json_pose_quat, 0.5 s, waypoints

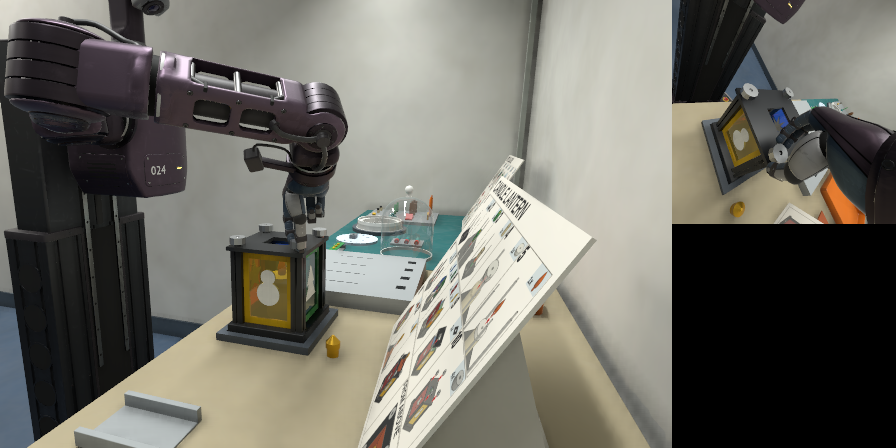R 461 -149 136, 2 6 -100, -53 85 4, 27, tips 13 19 104, 19 59 105, 5 59 105, -8 34 55, -18 33 49. Base. Camera 691 -719 287, -28 94 -20, 96 29 2
{"arm": {"position": [0.461, -0.149, 0.136], "rotation": [0.018, -0.276, 0.961, 0.024], "gripper": 0.027, "thumb": [0.013, 0.019, 0.104], "index": [0.019, 0.059, 0.105], "middle": [0.005, 0.059, 0.105], "ring": [-0.008, 0.034, 0.055], "little": [-0.018, 0.033, 0.049]}, "base": [0.000, 0.000, 0.000]}

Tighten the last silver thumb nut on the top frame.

{"arm": {"position": [0.462, -0.151, 0.136], "rotation": [0.017, -0.267, 0.963, 0.025], "middle": [0.005, 0.057, 0.105], "little": [-0.017, 0.032, 0.050]}}
